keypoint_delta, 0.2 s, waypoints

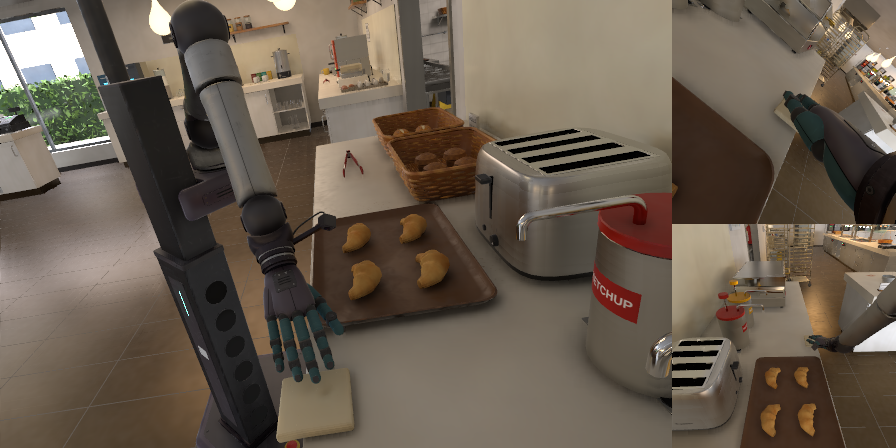R -106 438 505, 12 98 -17, 22 -19 -95, 29, tips 56 104 74, 27 143 97, 4 152 103, -18 145 97, -39 119 90. Camera 446, -7 41 91, 99 17 0

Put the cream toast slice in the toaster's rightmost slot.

R446484507531489435535466454t500500501i500500500m500500499r501500500l499503495
